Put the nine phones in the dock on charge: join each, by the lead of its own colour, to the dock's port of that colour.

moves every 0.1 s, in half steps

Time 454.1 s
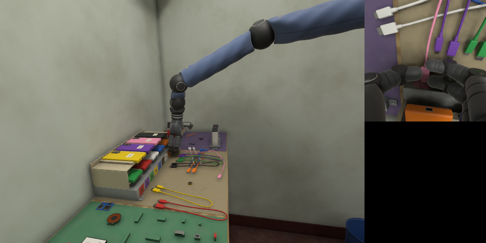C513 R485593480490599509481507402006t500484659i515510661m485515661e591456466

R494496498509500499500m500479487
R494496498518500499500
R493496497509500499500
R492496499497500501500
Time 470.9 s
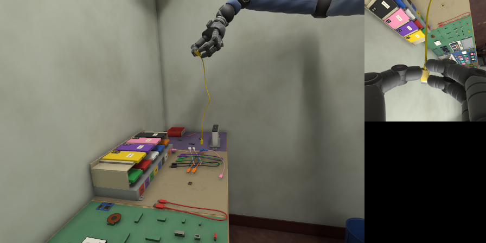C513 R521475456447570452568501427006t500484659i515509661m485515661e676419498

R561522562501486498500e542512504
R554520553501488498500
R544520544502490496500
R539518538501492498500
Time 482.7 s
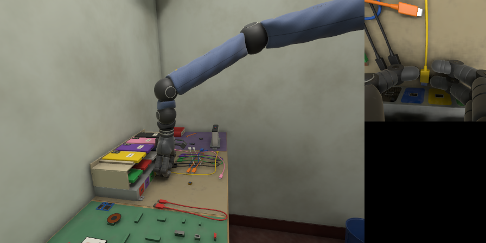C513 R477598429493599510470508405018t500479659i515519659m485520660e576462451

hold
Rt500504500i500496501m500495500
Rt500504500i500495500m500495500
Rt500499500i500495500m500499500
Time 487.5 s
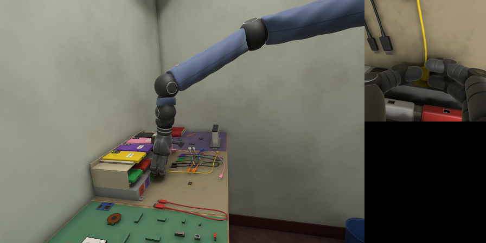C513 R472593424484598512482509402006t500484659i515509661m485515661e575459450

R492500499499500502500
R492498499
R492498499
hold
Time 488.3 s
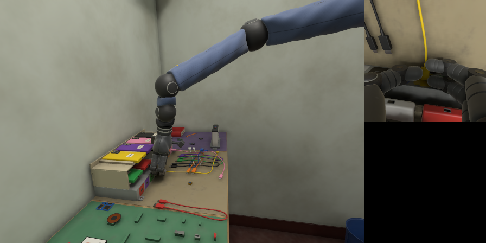C513 R472593424483598512482509402005t500484659i515509661m485515661e576459451

Rt500504496i500501496m500497496
Rt500496500i500509499m500504499
Rt500494500i500511499m500505499
Rt500494501m500505500
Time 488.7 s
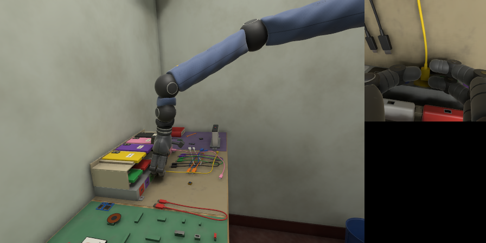C513 R471593425483598512482509402015t500480659i515518660m485517659e576459451

Rt500497500i500504500m500506500
Rm500505501
hold
hold
hold
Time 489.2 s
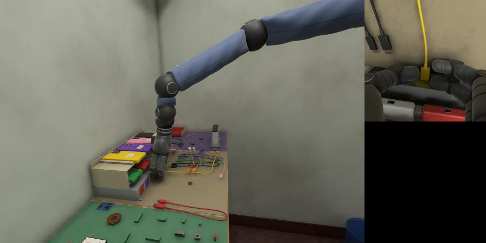C513 R471593425483598512482509402019t500478658i515520660m485520659e576459451

R503504499494496498500t500498500i500503500m500506502
R504510500490494498500t500505500i500496500m500499501
R504508500492496499500m500496500
Rm500495500
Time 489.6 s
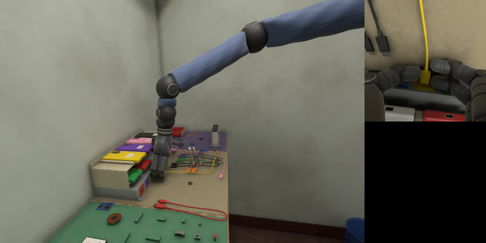C513 R472595425484598506485504401014t500482658i515517660m485519660e577461452

Rt500500501i500495500m500495500
Rt500498500i500495500m500495500
Ri500495500m500500499
R501498498i500495500m500501499
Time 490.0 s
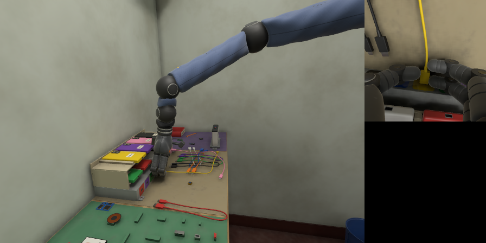C513 R472595424484598506485504401012t500481659i515512660m485517660e577461453

Ri500495500
Ri500495500m500501500
Rt500504498i500498498m500497499
Rt500511495i500493495m500491497
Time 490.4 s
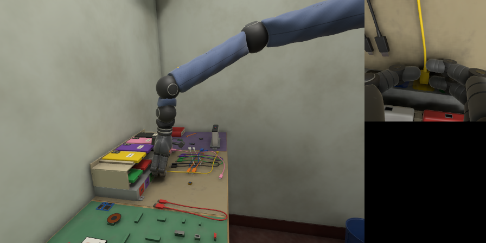C513 R472595425484598506485504401010t500481658i515510660m485517659e577461453

Rt500517490i500487491m500486493
Rt500518490i500486492m500486493
Rt500513493i500488494m500489495
Ri500489495
R496498498
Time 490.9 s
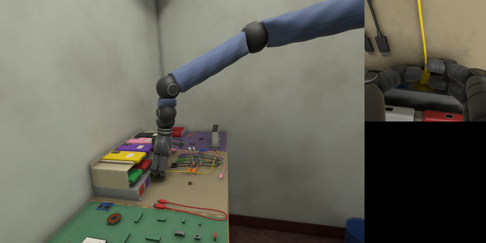C513 R472595425484598506485504401007t500484658i515510660m485516659e578461453

R492498499i500488494
R487496499t500514493m500488495
R482496501t500515491i500486492m500487494
Rt500517490i500484491m500485493
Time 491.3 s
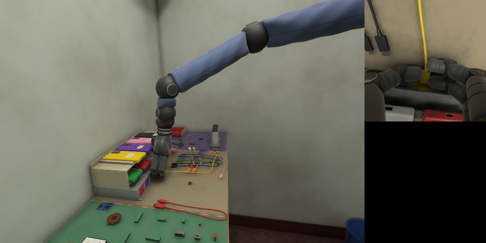C513 R472595425484599506485503401006t500484657i515510660m485516659e577461452

Rt500518489m500485492
hold
hold
R491496501e493494491
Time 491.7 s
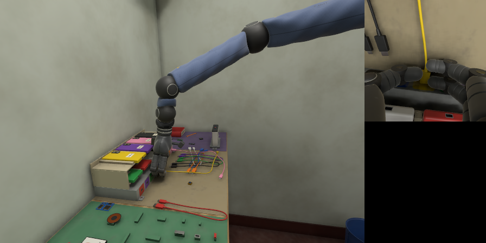C513 R472595425484598506485503401006t500484657i515510660m485515659e577461452

R498496499t500517490e497498497
R498496499t500512493i500490494m500490495e499504497
Rt500501498i500502498m500499498e494506493
Rt500494501i500510500m500506501
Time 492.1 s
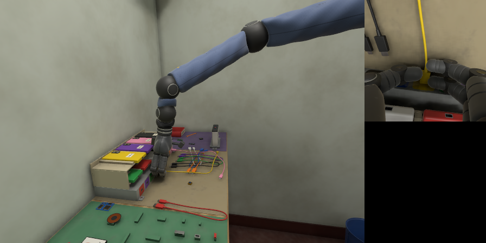C513 R472595425483598506485503401007t500484657i515511659m485516659e577460452

Rt500493502i500511501m500506501
R499496497t500493502i500511501m500506501
Rt500497501i500505501m500506502
Ri500501500
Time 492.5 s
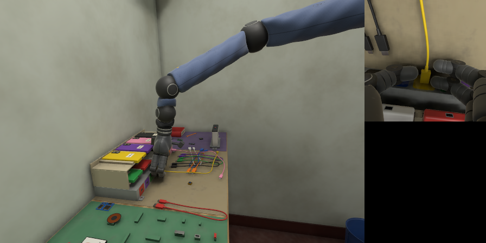C513 R471595425483598506485504401023t500476659i515523660m485521659e577460452

Ri500499500m500504501
Rm500503501
hold
Rm500501501
hold
R503494497t500503500i500498500m500497500
R513482495t500504498i500497499m500497499
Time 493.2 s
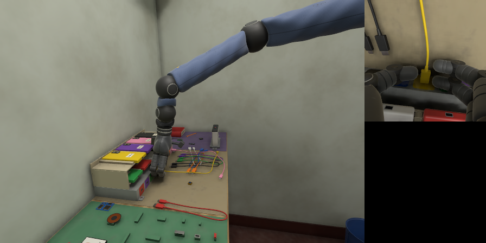C513 R472595425483598506485504401023t500477659i515522660m485523661e577460452

R528464494t500509495i500493497m500492496
R546450504500502500500t500513493i500489495m500489495
R558446522498504499500t500510495i500492496m500492496
R550460557497506497500t500493504i500504503m500504503e542472545
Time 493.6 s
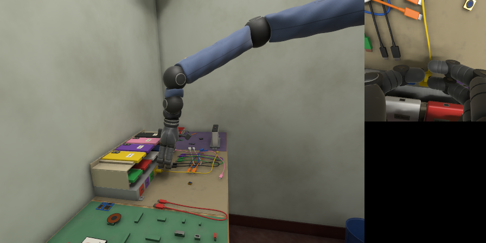C513 R481586426483598506484503401001t500489653i515512656m485513656e585454461

R533474592497508497500
R523484607497508497500t500491505
R520492608497510497500m500502501
R516490606499510497500e530500527
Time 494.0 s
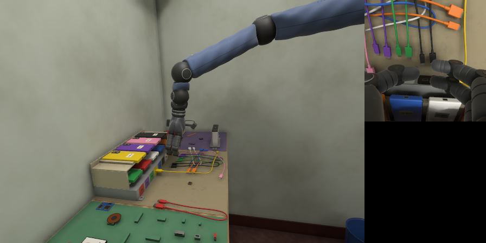C513 R487582448485599504478501403017t500479658i515519660m485519660e595451470

R518492603499510497500e526502521
R514500582498508499500e519508517
R509510556498504499500
R505506530
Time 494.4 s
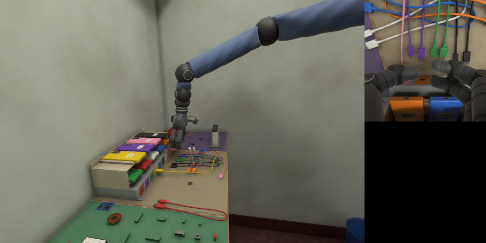C513 R490583467487599503472499404018t500479659i515519660m485519660e600451474

hold
hold
R502498496502502501500
hold
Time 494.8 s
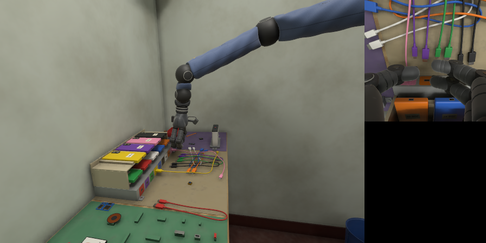C513 R490583468487599504472500404018t500479659i515519660m485519660e601451474

hold
R501490472500496500500
R501488446500492500500
R500494437500490500500
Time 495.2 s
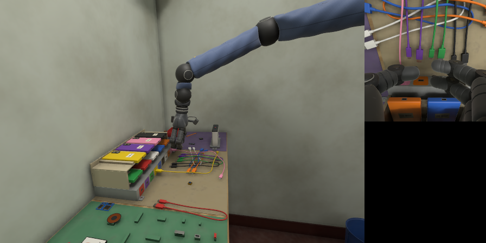C513 R490582463487599503474500403018t500479659i515519660m485519660e600451474

R500502444500492500500
R499504465500494500500
hold
R503498499500500500500
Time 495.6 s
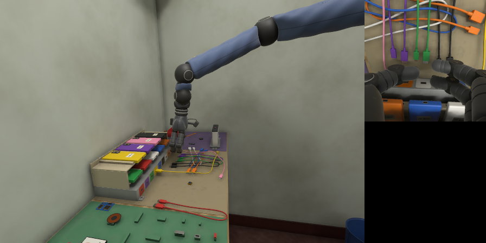C513 R490583456487599503479500402018t500479659i515519660m485519660e598451473

hold
R502500496501500498500
R507518494504500486500
R512538492505502476500e432522444
